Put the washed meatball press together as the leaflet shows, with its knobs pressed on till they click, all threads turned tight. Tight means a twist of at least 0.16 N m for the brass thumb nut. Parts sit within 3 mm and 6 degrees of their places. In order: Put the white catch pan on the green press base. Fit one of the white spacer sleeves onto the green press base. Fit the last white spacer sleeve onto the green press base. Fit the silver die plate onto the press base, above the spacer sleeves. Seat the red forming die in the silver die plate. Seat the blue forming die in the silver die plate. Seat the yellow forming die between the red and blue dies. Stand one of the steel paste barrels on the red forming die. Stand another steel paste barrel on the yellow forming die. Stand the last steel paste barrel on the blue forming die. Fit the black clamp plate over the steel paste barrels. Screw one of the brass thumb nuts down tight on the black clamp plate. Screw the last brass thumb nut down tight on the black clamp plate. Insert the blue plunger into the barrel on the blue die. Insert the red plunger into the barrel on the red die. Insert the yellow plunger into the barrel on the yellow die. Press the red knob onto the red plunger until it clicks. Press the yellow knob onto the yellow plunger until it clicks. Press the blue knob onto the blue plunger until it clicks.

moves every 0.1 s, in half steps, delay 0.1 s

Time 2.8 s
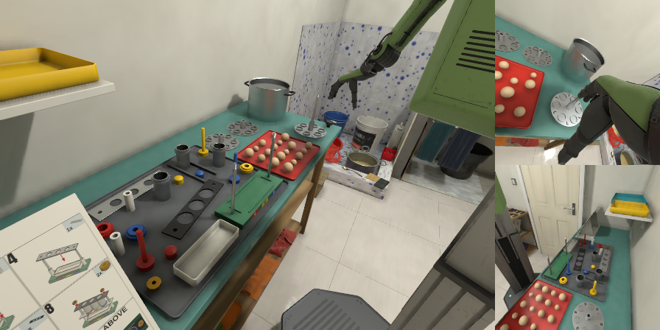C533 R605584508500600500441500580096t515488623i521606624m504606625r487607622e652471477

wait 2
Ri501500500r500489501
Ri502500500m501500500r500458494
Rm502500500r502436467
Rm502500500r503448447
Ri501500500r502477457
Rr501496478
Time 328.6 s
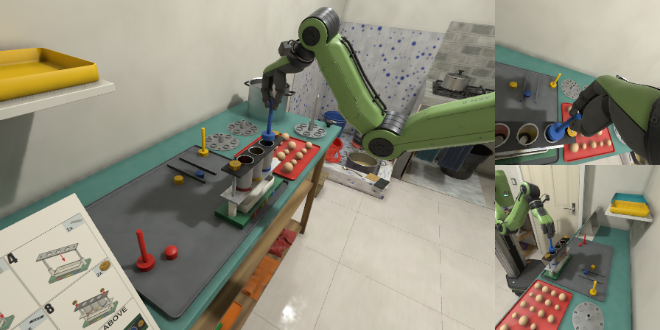C533 R523561422500600500450500587004t515535624i524555625m506552625r490543556e587563386

R500500500500500500500
hold
hold
hold
R500508500502500501500
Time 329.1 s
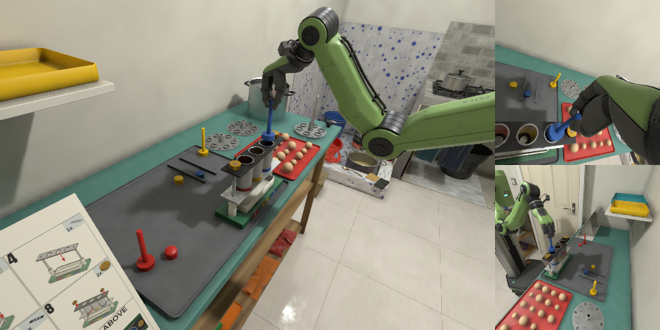C533 R523561422500600500450500587004t515536624i524555625m506553625r490542558e587563386

R500516500503498502500
R500516497
R500512497
hold
hold
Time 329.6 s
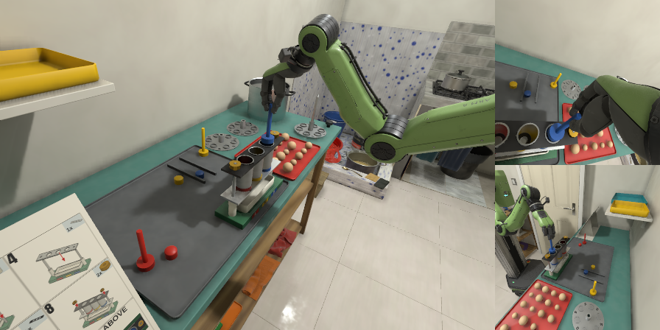C533 R523564422499600501449498586004t515536624i524555625m506553625r490542558e589565385

hold
R500500500
R500504500502500501500
R500508497503498502500
R500510497
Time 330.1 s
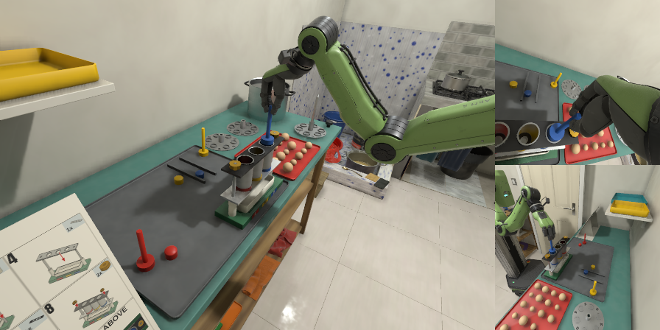C533 R523565422499600502449498586004t515536624i524555625m506553625r490542558e589566385

R501512498
hold
hold
hold
hold
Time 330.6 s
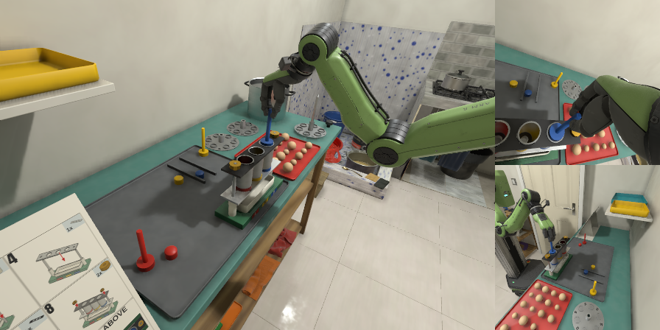C533 R523567421498600503449497586004t515536624i524555625m506553625r490542558e591567385

hold
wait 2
R500514500
R500530500t501506499i499496499m500497499
R500546500502500501500
R500552500502498501500
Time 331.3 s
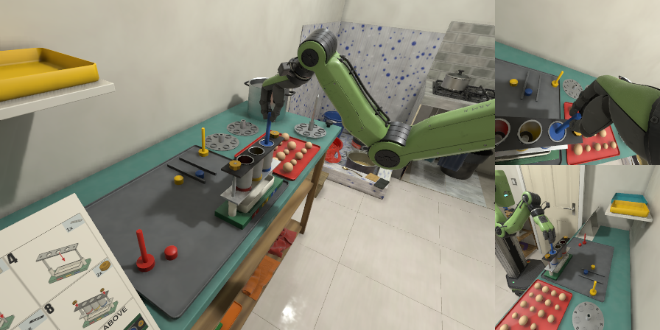C533 R523571422498600503449497586004t515535624i524555625m506553625r490542558e592569384

R501550498
R501544498
R500536500
R500524500
R500512500
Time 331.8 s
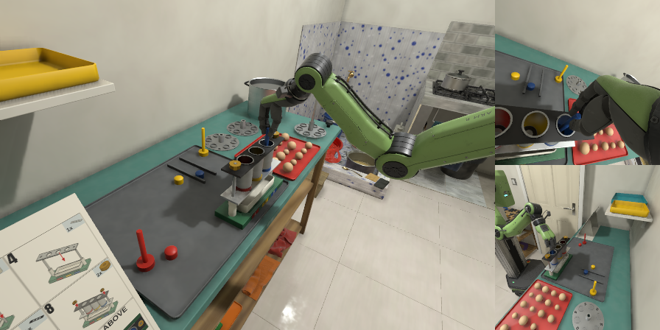C533 R523583422498600503448496585004t515536624i524555626m506553625r490542558e597574382

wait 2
Rt500504499i499497499m500498499
Rt500501500i500499500m500499500
Rt500499500i500501500m500501500
Rt500498500i500502500m500502500
Rt500497500i500504500m500504500
Rt500496500i500504500m500505500
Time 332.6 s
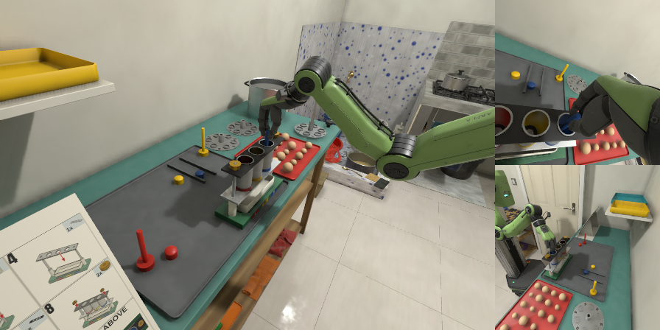C533 R523583422497600503448496585008t515533625i524558626m506555626r490542558e598575382

Rt500490500i500511500m500514500r500499503
Rt500493500r500499505
Rr500499506
hold
Rr500500503
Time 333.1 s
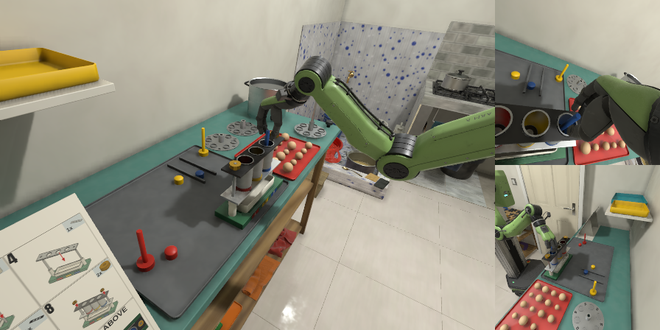C533 R523583422497600503448496585028t515525625i524568626m506568626r490541564e598575382

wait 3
R500498497
R500486497
R498472499
R499460502
R500454500
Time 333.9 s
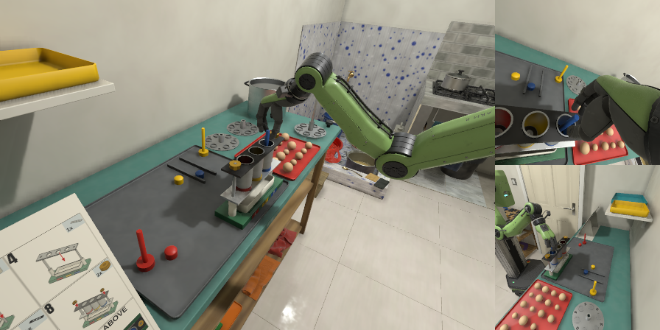C533 R523581421497600503448496585029t515525625i524569626m506569626r490541566e597574382

R500456500
R501462498
R501478498
R500492500
hold
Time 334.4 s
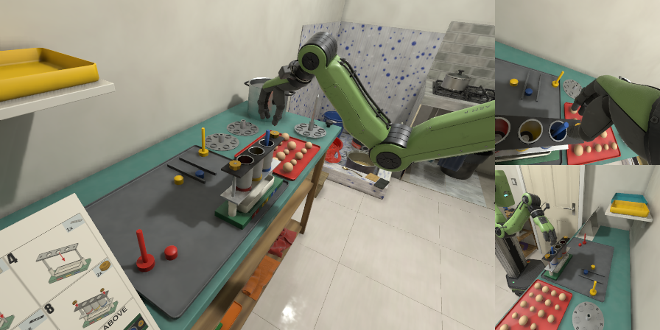C533 R523571421498600504448496585029t515525625i524569626m506569626r490541566e593569384

hold
B501500500
B509500500
B521500500
B529500500
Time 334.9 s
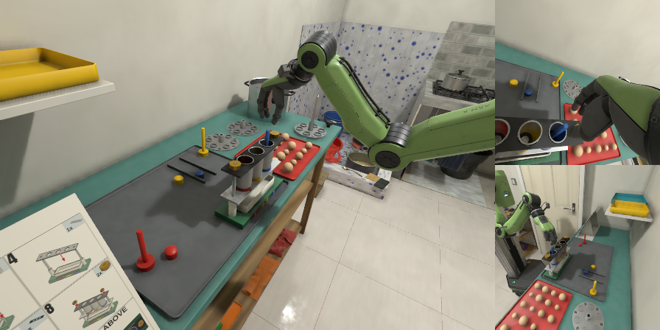C533 R521570422497600504448495585029t515525625i524569626m506569626r490541566e592569385

B525500500
hold
hold
hold
hold
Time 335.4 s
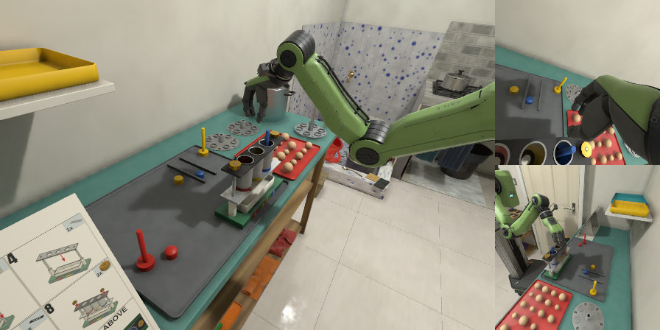C533 R513571425498600504448496585029t515525625i524569626m506569626r490541566e583569387

hold
hold
R500500500
hold
hold
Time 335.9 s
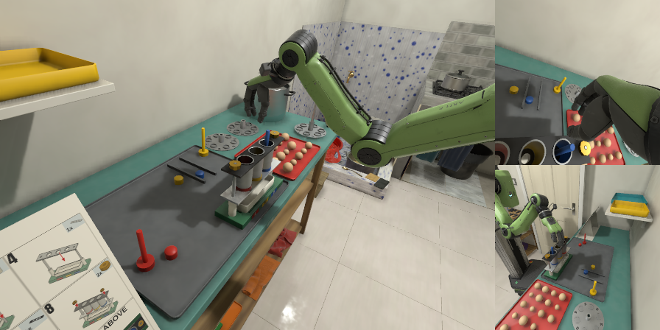C533 R513571424498600504448496585029t515525625i524569626m506569626r490541566e583569387

hold
R474514491498492499500
R453526480495484496500
R434536465494476495500
R424540455494472498500
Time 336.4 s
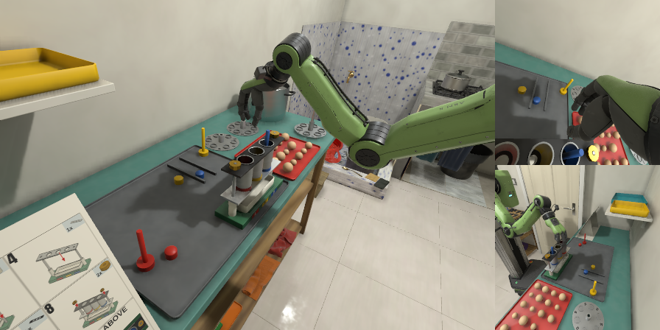C533 R507574422499600501442499581029t515525625i524569626m506569626r490541566e581569385

R418542446494470498500
R418542439494468498500
R420538433496468499500
R422536427496468499500
R425532424497468500500
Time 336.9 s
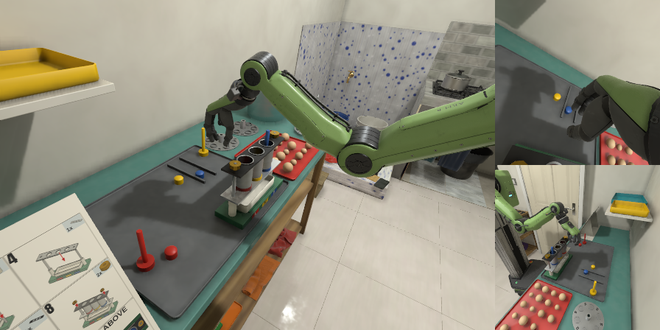C533 R487585407502600496422504562029t515525625i524569626m506569626r490541566e569568373

R428532419497468500500
R433530415499468502500
R437528410499468502500
R441524408500470503500
R445522404500470503500
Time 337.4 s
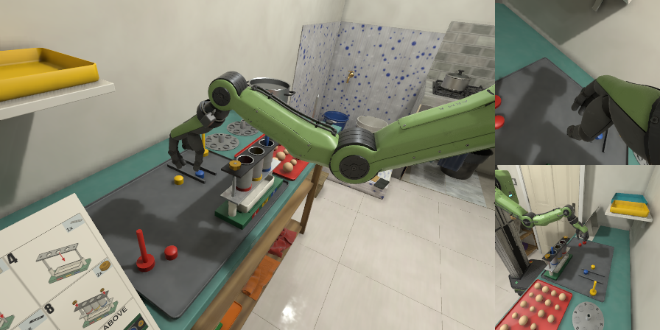C533 R469593385504600496407505537029t515525625i524569626m506569626r490541566e559563361

R449520402500470503500
R453518400500470503500
R459514402502470504500
R465512406502472504500
R474510418502476504500
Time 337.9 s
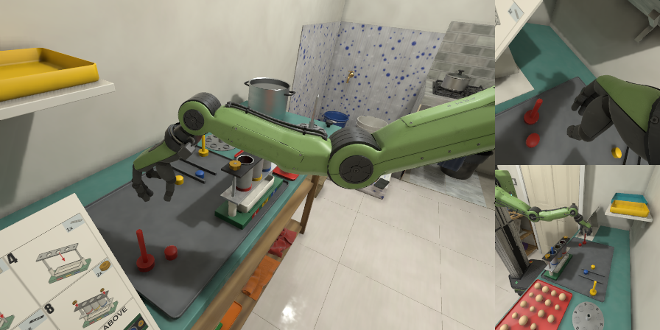C533 R456598358502600498400502509029t515525625i524569626m506569626r490541566e551557347

R479508427502480504500
R484504441502484501500
R488502456502488501500
R495502474
hold
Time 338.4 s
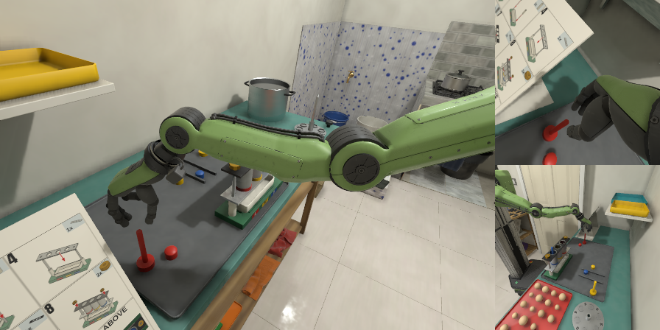C533 R452599345500600500400500496029t515525625i524569626m506569626r490541566e549553342

R501500498500500500500
hold
R498502499
R500514497
R501528498
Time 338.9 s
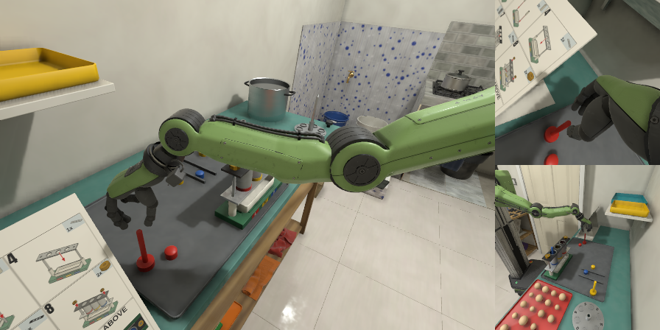C533 R452600345500600500400500496029t515525625i524569626m506569626r490541566e549553341

R503538500
R502538501
R500532500
R500524500
R500512500
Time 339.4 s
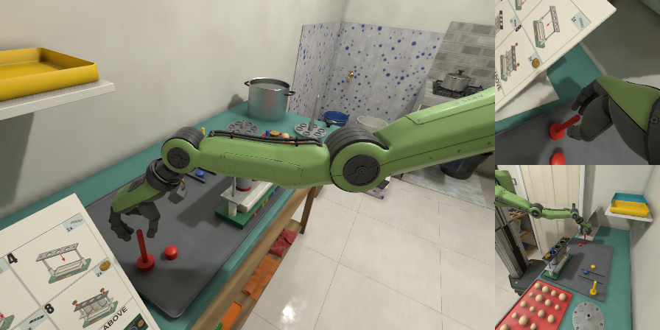C533 R452608344500600500400500496029t515525625i524569626m506569626r490541566e549553341

hold
hold
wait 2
R497500500
hold
R498500499
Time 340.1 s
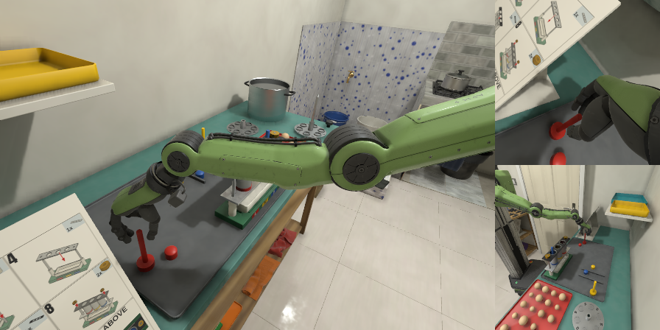C533 R452609344500600500400500496029t515525625i524569626m506569626r490541566e549553342

hold
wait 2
R500500500499502502500t500506500i500494500m500495500
R502500501
Rt500506500i500493500m500494500
Rt500506500i500493500m500494500
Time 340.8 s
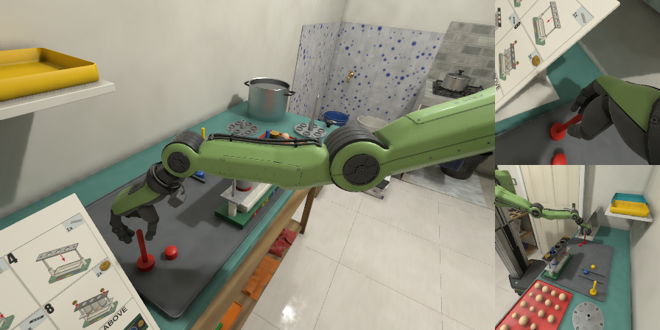C533 R452609344500600500400500497021t515529625i524564626m506565626r490541566e549554341

Rt500505500i500493500m500494500
Rt500505500i500493500m500494500
Rt500506500i500493500m500494500
Rt500506499i500494499m500494499
Rt500503499i499497499m500498499
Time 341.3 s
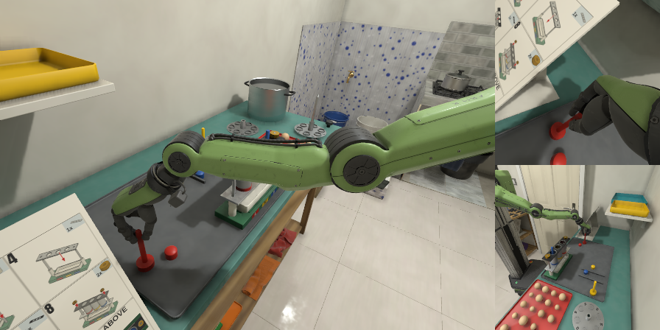C533 R452609344500600500400500497005t515536625i525554627m506557626r490541566e549554341

Rt500507497i498496498m500497498r500500499
Rt501511496i498496498m500496497r500500497
hold
R500498500i499495498m500495498r500500497
R500486500r500500497
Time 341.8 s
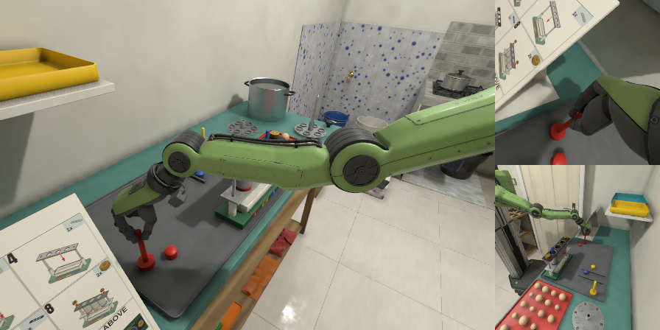C533 R452609345500600500400500497003t515537624i524554626m506556625r490541563e549554341

R500472500500498500500
R500464500r500500497
R501464498
R501476498r500501497
hold
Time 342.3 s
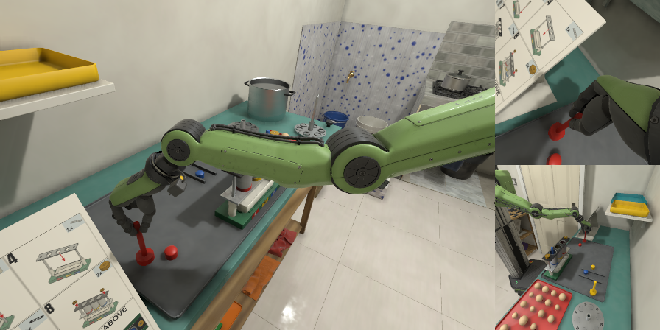C533 R452603345499600500400499496003t515537624i524553626m506556626r490541559e549554341

hold
R498498499r500501498
R498488499e497486500
R500472500e499470502
R500458500e500458500
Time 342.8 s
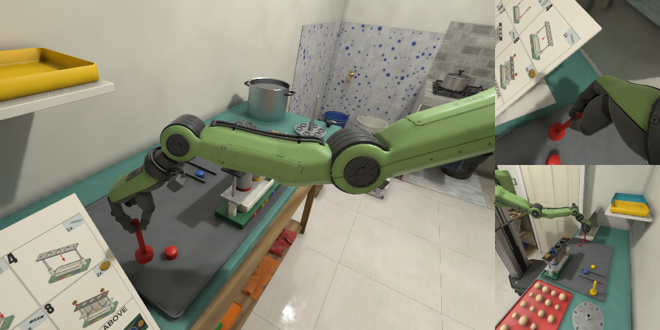C533 R452601344500600500400500496003t515537624i524553626m506556626r490542556e549553341

R502456501e500454500
R500464500e500462500
R500480500e500476500
Re500492500
R500498500
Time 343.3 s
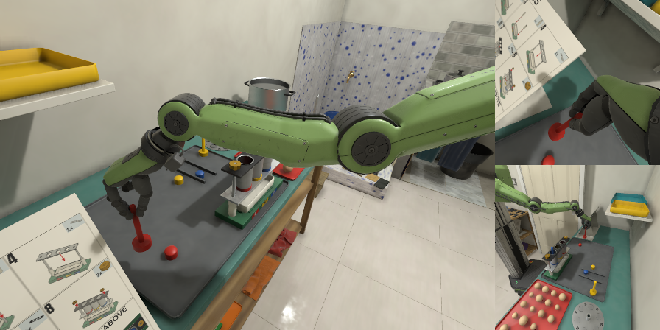C533 R452592345500600500400500496003t515537624i524553626m506556626r490543556e549544341

hold
hold
R502496504
R506488522498506499500
R512476547498512499500
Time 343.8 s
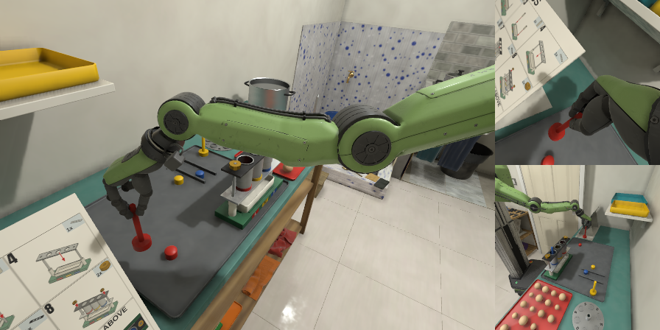C533 R452592345500600500400500496003t515537624i524553626m506556626r490543556e549544341

R522466571498518499500
R531458583497522498500
R540452587498524496500
R547448585500524497500
R553448582498524499500
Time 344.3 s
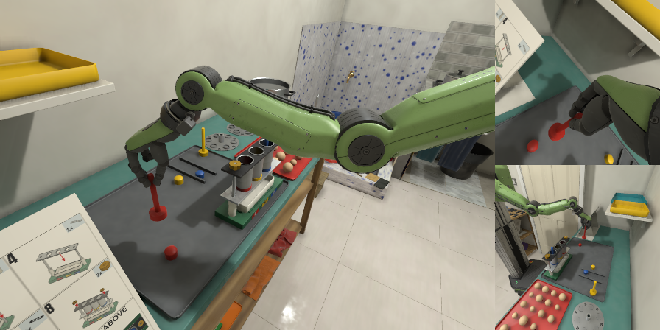C533 R459583362501600498401501513003t515537624i524553626m506556626r490543556e553548348

R559448579498526499500
R565446574498526499500
R571446568501526498500i499496499m499494497r499501500
R576448562501524498500
R581448555501524498500
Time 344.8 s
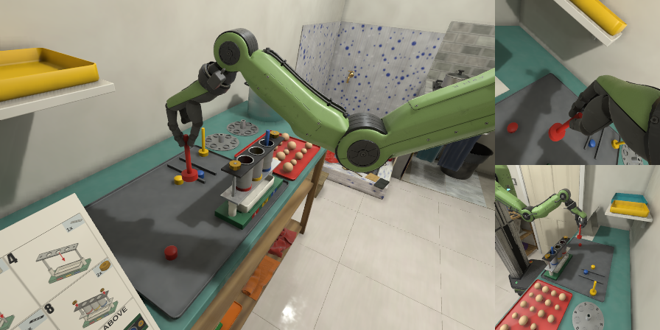C533 R474569381501600497406502535003t515537624i524553626m506556626r490543556e559554358

R584448548501524498500
R589450541503524500500
R589454534503524500500
R585464526503522500500
R568492516503516500500
